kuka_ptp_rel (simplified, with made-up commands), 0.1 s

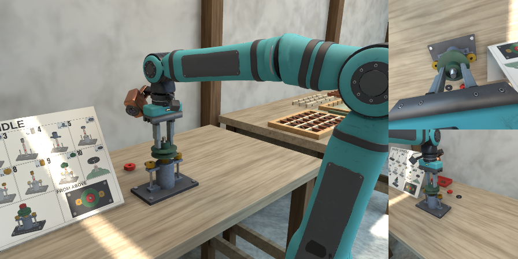R joints -16 -15 113 0 83 8, 482 120 157, 0 0 -100, -14 99 0, 36. Base. Camera -325 541 489, 80 -52 -31, -55 -84 0

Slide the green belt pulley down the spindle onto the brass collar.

PTP_REL {A1 0.00, A2 0.00, A3 0.13, A4 -0.01, A5 -0.14, A6 0.01}
GRIP(52.7)
